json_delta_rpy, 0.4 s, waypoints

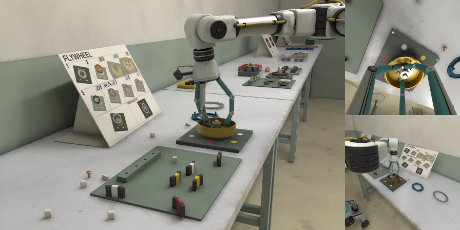R 524 -397 42, -9 -12 -99, 1 -99 12, 34, tips 0 -12 200, 10 6 200, -40 23 200. Base. Camera 207 598 356, 39 -88 -26, -91 -41 0

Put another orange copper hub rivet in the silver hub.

{"arm": {"position": {"x": 0.7, "y": -0.1, "z": -2.4}, "grip": 0.17, "thumb": {"thumb_x": 0.0, "thumb_y": 1.3, "thumb_z": -0.5}, "index": {"index_x": -2.6, "index_y": -2.8, "index_z": -1.0}, "middle": {"middle_x": 0.1, "middle_y": -0.2, "middle_z": 0.0}}, "base": {"forward": -0.1, "left": -0.1, "turn_left": 0.0}}
